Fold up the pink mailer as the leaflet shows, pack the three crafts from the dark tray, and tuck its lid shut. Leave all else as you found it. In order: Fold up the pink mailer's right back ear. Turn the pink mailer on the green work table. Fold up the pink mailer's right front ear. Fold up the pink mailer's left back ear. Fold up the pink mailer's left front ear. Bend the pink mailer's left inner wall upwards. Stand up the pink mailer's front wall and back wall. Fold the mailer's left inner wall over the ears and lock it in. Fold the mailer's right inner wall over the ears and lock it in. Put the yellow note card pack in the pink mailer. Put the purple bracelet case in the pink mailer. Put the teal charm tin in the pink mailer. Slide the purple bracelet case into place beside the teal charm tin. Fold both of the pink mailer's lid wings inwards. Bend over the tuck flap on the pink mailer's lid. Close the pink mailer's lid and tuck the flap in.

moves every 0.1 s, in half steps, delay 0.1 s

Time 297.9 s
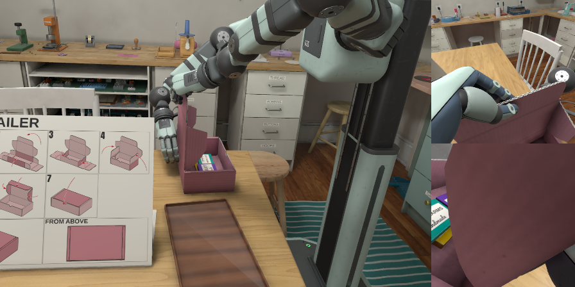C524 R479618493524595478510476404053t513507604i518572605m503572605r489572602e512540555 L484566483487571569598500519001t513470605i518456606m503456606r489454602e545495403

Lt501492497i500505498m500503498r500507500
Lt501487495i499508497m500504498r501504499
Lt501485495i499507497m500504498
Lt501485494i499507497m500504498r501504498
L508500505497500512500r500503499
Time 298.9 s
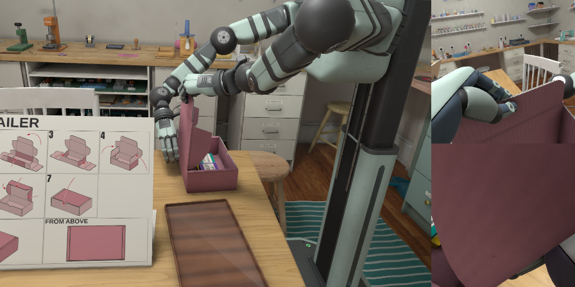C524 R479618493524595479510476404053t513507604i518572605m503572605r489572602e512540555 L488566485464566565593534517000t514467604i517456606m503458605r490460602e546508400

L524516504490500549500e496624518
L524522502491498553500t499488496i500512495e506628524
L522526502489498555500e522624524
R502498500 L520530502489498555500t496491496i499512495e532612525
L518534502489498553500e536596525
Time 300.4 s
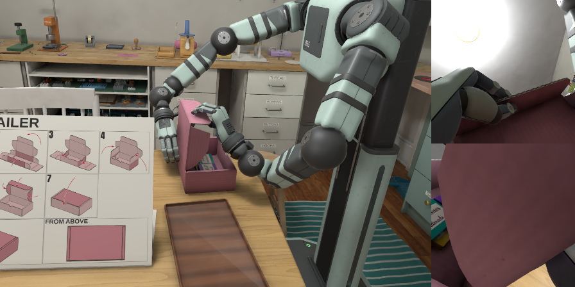C524 R479618493524595478510476404053t512507604i518572605m503572605r489572602e512541555 L496579486417502555503600501000t512468604i517458605m502456606r489455604e562570418

hold
hold
L500502500501502492500t499492498i500505498m501504498r501506497
L502498500503502484500t500498500i500501500m500501500r500502499e511494483
L504490502506500473500t500500499i500499500m500499500r500499500
Rt501499500 L510482503507500465500t500500499
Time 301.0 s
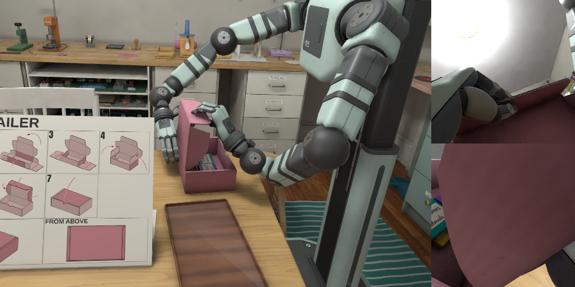C524 R479618493524595478510476404053t512507604i518572605m503572605r489572602e512540555 L496579486417507555509600502000t511470605i517458605m503455606r489454604e563569416

L514472503508502453500t500501499i500499500m500499499r501499500
L516462505511502441500t500501500i500498500
L520448504514502429500t500504500i499494501m500496500r500496500
L519438506513502423500t501508500i500487499m500491500r500492499
Rt499500500 L501448508513502423500t501512500i500481499m500489500r500492499e486430457
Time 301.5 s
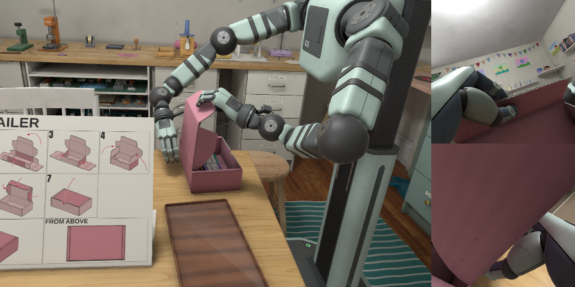C524 R479618493524595479510476404053t513506604i518572605m503572605r489572602e512540555 L500570486430541558557581512006t511473604i517456606m502452606r489451604e565559404

L481470510514502431500t501511500i500485499m501489499r500491499e471422466
L473486508511502445500t501511501i500488500m501489500r500490499e469416471
L476492504506500455500t500510500i501491500m501489500r500489499
L482494504504500459500t500511500i501490500m500489500r500487499
L484496503507500461500t500511500i501490500m500489500r500488500
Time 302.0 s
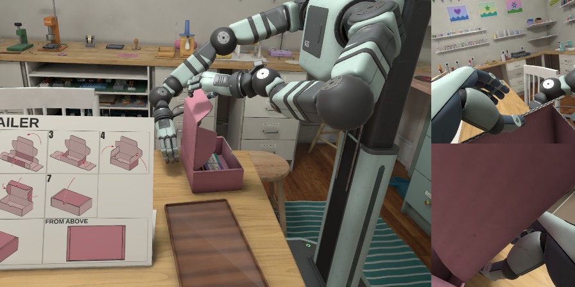C524 R479618493524595479510476404053t512506604i518572605m503572605r489572602e512540555 L495565488460565564590539517042t512490604i517435605m503435605r489436602e559539395

L482500504507500461500t500511500i500489500m500489500r500488500
L478502502506500457500t500511500i500489500m500489500r500489500
L476502502506500453500t500511499i500489500m500489500r500490500
L472506502509500445500t500509499m500489500r500492500e456450528
L468510503510500435500i500493499m500492500r500491500e455466536
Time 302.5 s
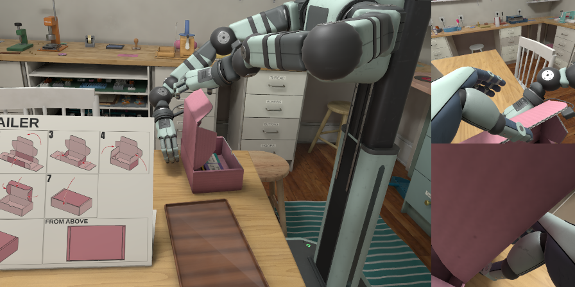C524 R479618493524595479510476404053t512506604i518572605m503572605r489572602e512540555 L490564489485571569598502519078t512507604i518416606m503417606r489417602e550518396

L466516501510500431500m500495500e455474540
L468522499510500429500i500497499
L472530498512500429500
L476536498512500431500
L484544495512500433500
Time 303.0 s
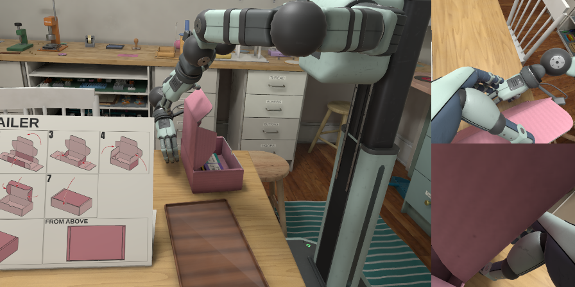C524 R479618493524595479510476404053t512506604i518572605m503572605r489572602e512540555 L482570488527558577580442516081t512511603i518412605m503410606r489410602e538512407

L492544495511500437500
L498526496508500459500
hold
hold
L504498500
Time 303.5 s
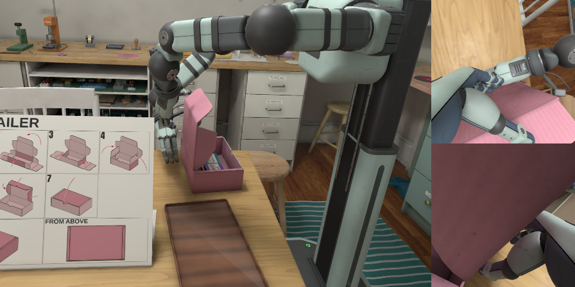C524 R479618493524595478510476404053t512506604i518572605m503572605r489572602e512540555 L481576488545538581553416510081t512511603i518413605m503410606r489410602e529514418

R506498501 L506500501
R512498503500498500500 L524508504500500496500
R521498506500496500500 L545516506499498492500
R527496506500494502500 L545518506
R527496506 L533516507498504504500
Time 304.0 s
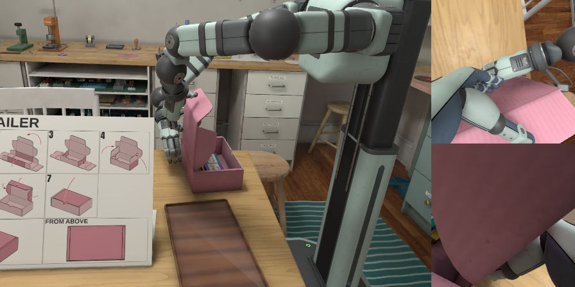C524 R481618494524595479512476404053t512506604i518572605m503572605r489572602e511538556 L486579488546537581550414511081t512511603i518413605m503410606r489410602e531516416

R518496504500496500500 L535512515490522523500e500500498
L546512524479542538500e491488507
L553514531470552545500t500499500e484476520
L555518531466554545500
L553518529462552548500
